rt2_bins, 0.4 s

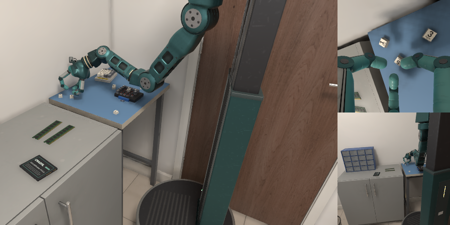R 637 -89 34, 38 18 -91, -82 -39 -42, 28, tips 0 -22 137, 19 11 137, -20 11 137. Base. Camera 43 939 632, 10 -85 -52, -98 -17 9

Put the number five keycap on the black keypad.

0 134 131 111 128 128 128 206 128 128 128 128 128 128 128 128 128 128 128 128
